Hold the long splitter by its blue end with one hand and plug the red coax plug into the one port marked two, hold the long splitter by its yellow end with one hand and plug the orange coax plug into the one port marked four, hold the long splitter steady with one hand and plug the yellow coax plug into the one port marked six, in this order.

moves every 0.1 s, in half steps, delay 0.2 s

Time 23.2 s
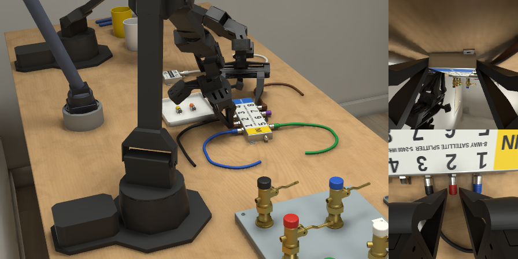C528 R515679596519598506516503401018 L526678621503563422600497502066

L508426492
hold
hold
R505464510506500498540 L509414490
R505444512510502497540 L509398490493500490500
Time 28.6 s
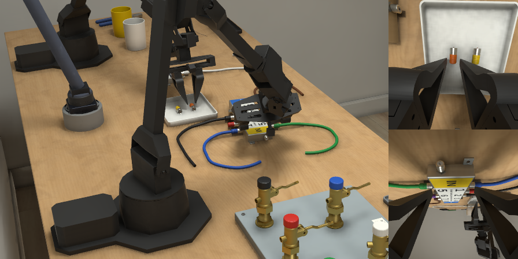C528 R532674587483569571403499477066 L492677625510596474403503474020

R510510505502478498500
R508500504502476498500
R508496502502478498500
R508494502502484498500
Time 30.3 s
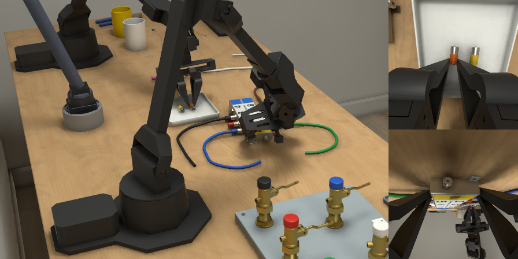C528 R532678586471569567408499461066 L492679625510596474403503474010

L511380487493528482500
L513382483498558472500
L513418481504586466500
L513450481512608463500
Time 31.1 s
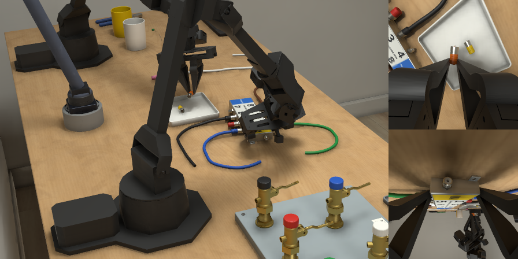C528 R532678586471569567408499461066 L494668623513596474415525547010

L515478479518622457500
L513480481520622459500
L513482481522622459500
L515484479522622457500
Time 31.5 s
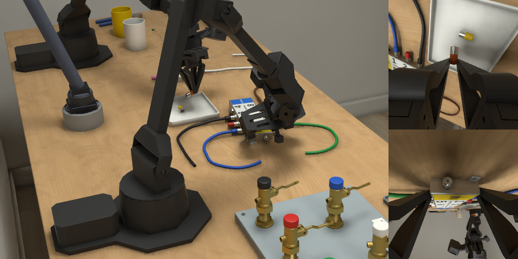C528 R532678586471569567408499461066 L496667621517595475472529591010

L515484479522622457500
L517482477522622457500
L517482477524622457500
L517482477524622457500
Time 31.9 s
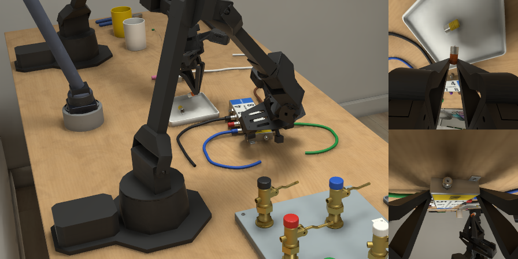C528 R532678586471569567408499461066 L497667619520595475543514589010

L515482479526622457500
L515482479526620457500
L517482479528620457500
L517482477528620457500
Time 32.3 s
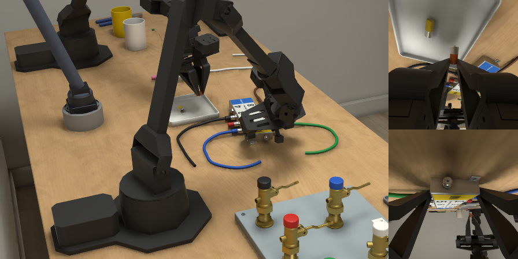C528 R532678586471569567408499461066 L499667617523594475590489542010

L517484477530620458500
L517484477532620458500
L517484479532620458500
L517486479534620458500
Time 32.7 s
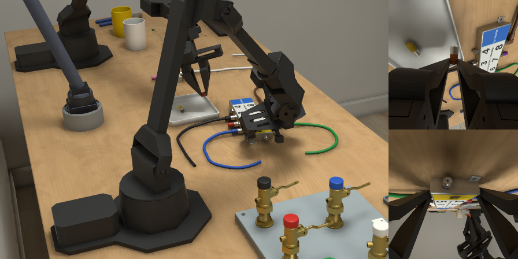C528 R532678586471569567408499461066 L501668615527593476591467473010

L517488479534618460500
L517490479534612462500
L517494479530602464500
L517504485524580471500
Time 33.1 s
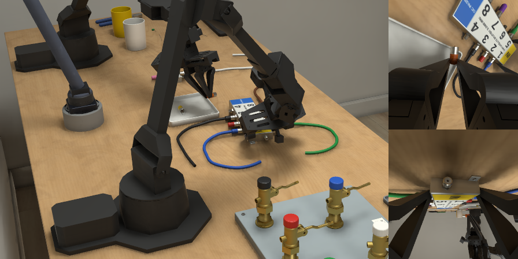C528 R532678586471569567408499461066 L503668613530592476545464418010

L515516491513548483500
L514518497
hold
hold
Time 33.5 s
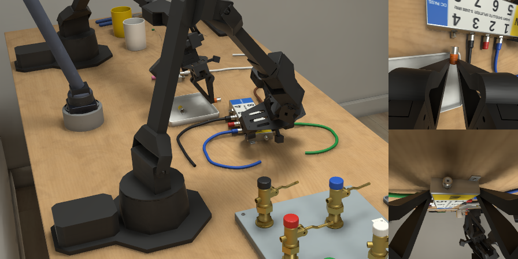C528 R532678586471569567408499461066 L504672612531592476511472405010

L506494500
hold
hold
hold
hold
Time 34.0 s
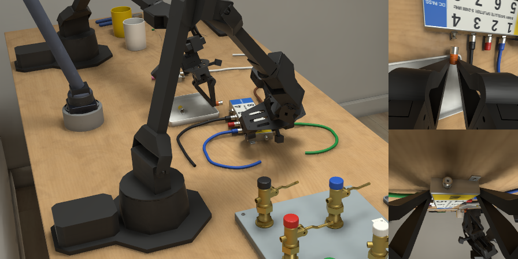C528 R532678586471569567408499461066 L505673612531592476510471405010

R506494502502500496497 L502496496496498500500
R504494500500500496500 L502504494492496504500
L505514490488492507500
L507520488483490509500
L513514491486490507500
L516506493
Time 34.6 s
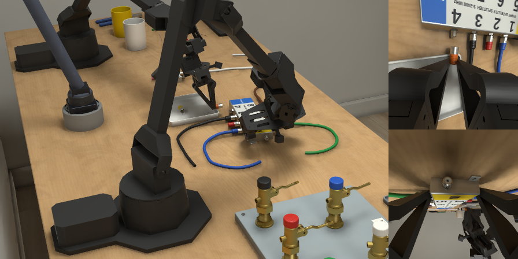C528 R532678586471569567408499461065 L505676611529592473513468406010

L512506497494496504500
hold
L508506500
hold
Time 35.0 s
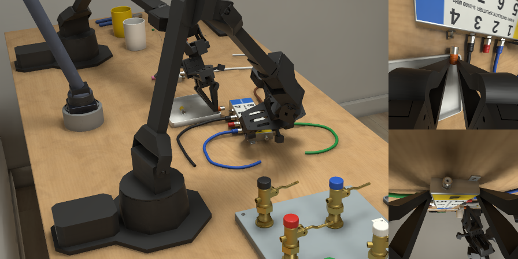C528 R532678586471569567408499461065 L506676610528591469516464408010

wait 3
L500510504502500502500
L498516506502500504500
L500520508504500506500
L503522510
L503522510504500506500
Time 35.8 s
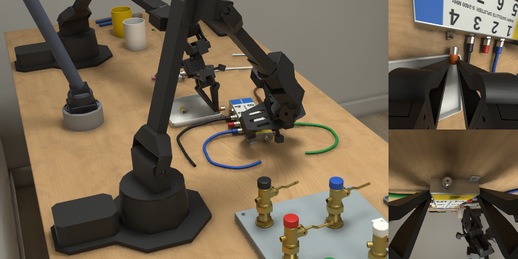C528 R532678586471569567408499461065 L507676610528591468516463408010

hold
hold
hold
hold
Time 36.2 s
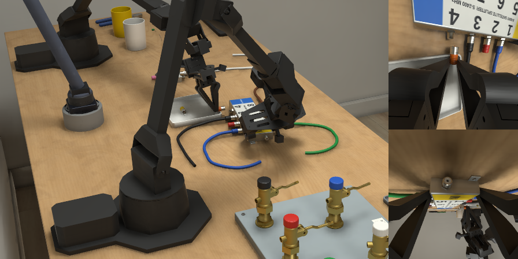C528 R532678586471569567408499461065 L507676610526591468516463408010

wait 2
L499524510504500506500
L497526510504500508500
L501528512
L503532514506500508500
L505532514506500508500
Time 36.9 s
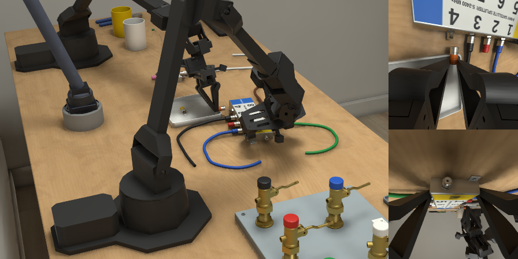C528 R532678586471569567408499461065 L507676610525591468515463408010

hold
hold
hold
hold
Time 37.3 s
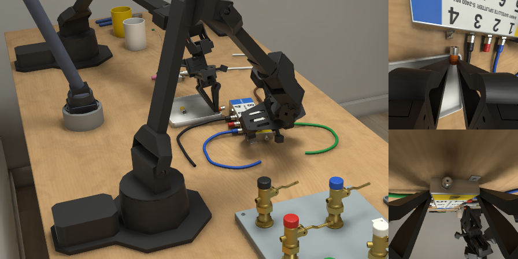C528 R532678586471569567408499461065 L507676610523592468515464408010

hold
hold
L501530514503500516500
L499532514501502524500
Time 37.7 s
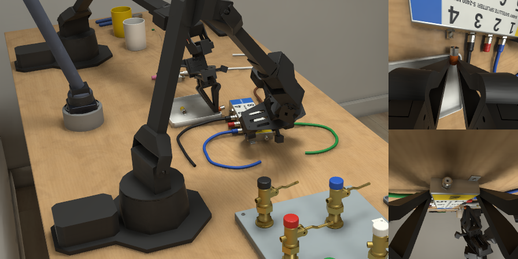C528 R532678586471569567408499461065 L507676610523592467515464408010

L503532516501504528500
L507534518503502524500
L507534518503500518500
hold
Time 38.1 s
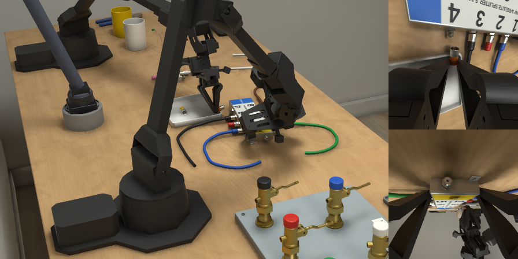C528 R532678586471569567408499461065 L506676610513593465515463408010

hold
hold
hold
L509526519
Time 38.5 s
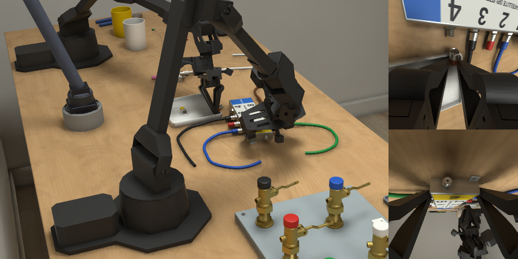C528 R532678586471569567408499461065 L506677610510593464516463408011

hold
hold
R506486502502504496500 L506462500498498496500
R508478504502512494500 L504412492490498493500
R508476506504520494500 L496384496486492503500
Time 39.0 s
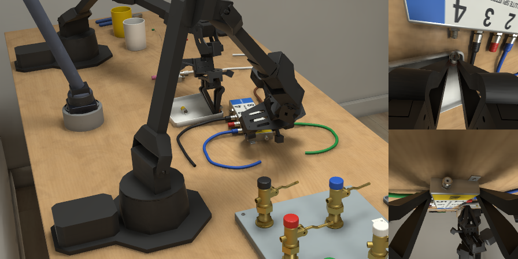C528 R532678586471569567408499461065 L507678611509593465517464408010

R508474506504524492500 L484374503481484519500
R506474506504528492497 L469406520479466549500
R506474506504528494500 L456456538482454577500
R504476506504526494500 L447484547485446597500
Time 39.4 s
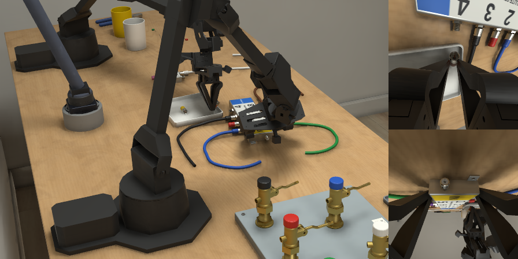C528 R533678586479569569404499472063 L503673612500593463528464411010

R504478506506520496497 L449490547489448600500
R504478504504514494500 L460506536494458582500
L473528525497472556500
R504478504504504494497 L485532511496486532500
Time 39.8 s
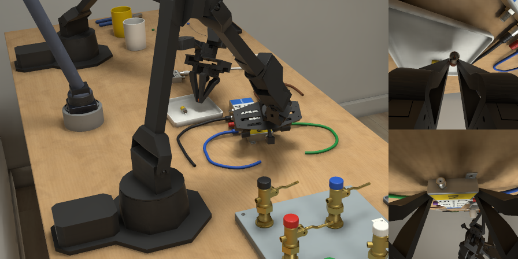C528 R533677587487569571401499483060 L495673619467582453565484426010

L492528504
L498514500498498506500
R504478504
hold
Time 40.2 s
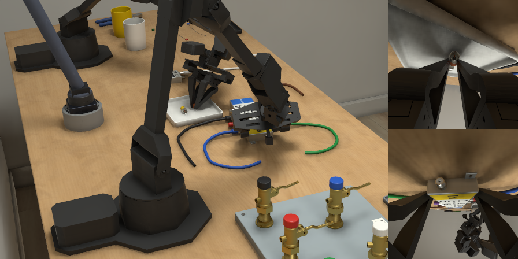C528 R533677587488569572401499484060 L493678621459576450571493430010

hold
hold
R504478504504500494490 L500502500498500500510
R504478504504500494490
R504478504504500494490
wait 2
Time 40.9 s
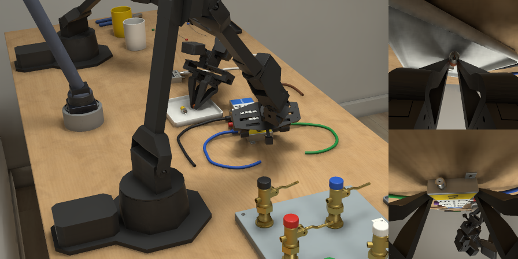C528 R533677587488569572401499485059 L493678621459576450571493430010

hold
hold
L500502500502502498500
R508478504504502494500 L500482498502500494500
